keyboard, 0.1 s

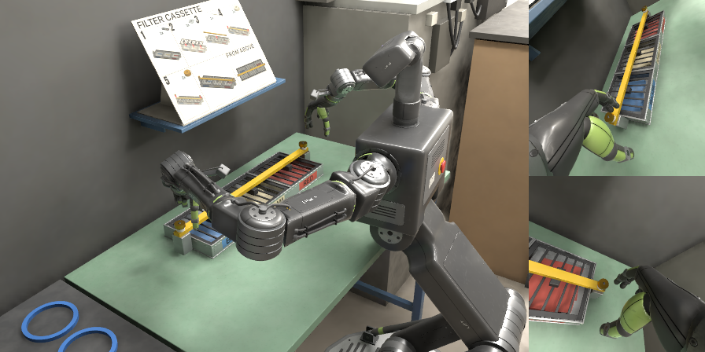R 150 748 1698, 0 100 1, -57 -1 82, 77, tips 15 1 125, 24 92 126, 6 93 126, -10 40 66, -21 39 59. L -215 750 1174, 1 100 0, 7 0 -100, 77, tips 15 -1 125, 23 -92 125, 6 -93 126, -10 -40 66, -21 -39 60. Base. Camera 915, -2 48 88, 100 5 0

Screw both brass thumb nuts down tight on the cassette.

R> d4 r1 s4 q2 z4 index 0 2 0 L> d7 r2 s4 q4 z3 index 0 -2 0
